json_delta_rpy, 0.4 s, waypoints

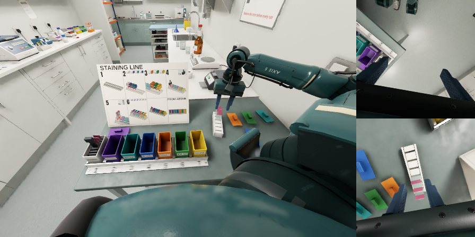R 334 -456 124, -2 2 -100, 71 71 0, 38. L 345 233 282, 0 0 -100, 0 100 0, 110. Base. Head -34 45. Camera 96 -46 469, 59 -40 -70, -57 -82 0

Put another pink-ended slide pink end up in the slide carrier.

{"right": {"position": {"x": 1.2, "y": -3.5, "z": -43.1}, "rotation": {"roll": -0.4, "pitch": 0.2, "yaw": 0.0}}, "left": {"position": {"x": 0.3, "y": 0.2, "z": -0.1}}, "base": {"forward": 0.0, "left": -0.1, "turn_left": 0.0}}
